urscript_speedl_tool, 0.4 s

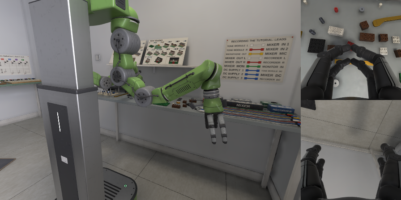R 275 266 532, 18 98 -9, 23 5 97, 126, tips 18 -74 147, 18 74 147, -18 74 147, -18 -74 147. L -92 208 1382, 25 80 54, 91 0 -42, 0, tips 18 7 146, 18 -7 146, -18 -7 146, -18 7 146. Base. Camera 1107, 1 24 97, 100 -2 0

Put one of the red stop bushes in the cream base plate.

speedl(in_tool([0.000, 0.000, 0.000, 0.00, 0.00, 0.00]), a=5) # right
rq_move(0) # right
set_thumb([0.000, 0.000, 0.000]) # right
set_index([0.000, 0.000, 0.000]) # right
set_middle([0.000, 0.000, 0.000]) # right
set_ring([0.000, 0.000, 0.000]) # right
speedl(in_tool([-0.120, 0.100, -0.030, 0.17, -0.04, -0.21]), a=5) # left
rq_move(194) # left
set_thumb([0.000, 0.032, 0.003]) # left
set_index([0.000, -0.034, 0.003]) # left
set_middle([0.000, -0.036, 0.003]) # left
set_ring([0.000, 0.034, 0.003]) # left
set_base([0.000, 0.000, 0.000])
